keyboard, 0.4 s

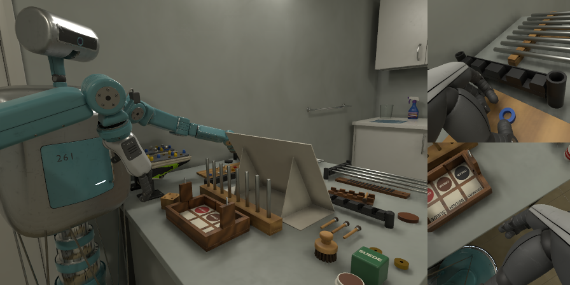R -210 181 562, -43 66 62, 67 70 -27, 96, tips 15 -12 123, 21 106 124, 4 106 125. L 164 393 1405, 41 91 1, 2 0 -100, 18, tips 17 -24 106, 17 -70 108, 6 -44 74. Base. Camera 416, -1 18 98, 100 4 0

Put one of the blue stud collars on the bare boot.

L> d6 f14 s1
